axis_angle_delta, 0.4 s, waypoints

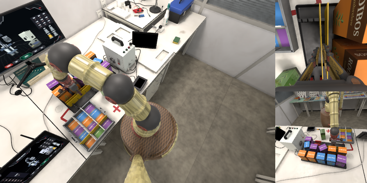R 676 46 61, 0 0 -100, 99 -10 0, 12. Base. Camera 12 139 955, 23 -38 -89, -85 -53 1

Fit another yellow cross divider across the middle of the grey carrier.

position: 0.0 0.0 0.0; rotation: -0.09 -0.37 -0.92 0.1; gripper: 0.0
base: 0.0 0.0 0.0
